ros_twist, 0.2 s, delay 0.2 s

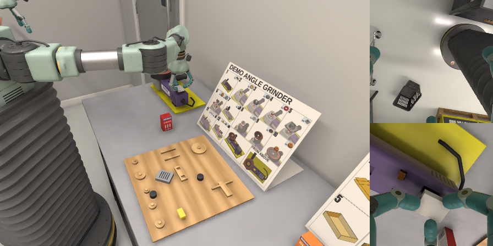R 496 -528 106, 0 0 -100, -67 -74 0, 34, tips 0 -24 132, 22 11 133, -22 12 132. L 392 226 338, 0 0 -100, 0 -100 0, 142, tips 0 82 147, 71 -41 147, -71 -41 147. Base. Camera -439 -868 663, 75 25 -61, 31 -95 0

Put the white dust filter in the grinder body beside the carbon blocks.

right_twist: {linear: {x: 0.003, y: 0.002, z: -0.020}, angular: {x: 0.00, y: 0.00, z: -0.02}}
right_gripper: {position: 0.019}
right_thumb: {thumb_x: 0.000, thumb_y: 0.000, thumb_z: 0.000}
right_index: {index_x: 0.000, index_y: 0.000, index_z: 0.000}
right_middle: {middle_x: 0.000, middle_y: 0.000, middle_z: 0.000}
left_twist: {linear: {x: 0.000, y: 0.000, z: 0.000}, angular: {x: 0.00, y: 0.00, z: 0.00}}
left_gripper: {position: 0.142}
left_thumb: {thumb_x: 0.000, thumb_y: 0.000, thumb_z: 0.000}
left_index: {index_x: 0.000, index_y: 0.000, index_z: 0.000}
left_middle: {middle_x: 0.000, middle_y: 0.000, middle_z: 0.000}
cmd_vel: {linear: {x: 0.000, y: 0.000}, angular: {z: 0.00}}
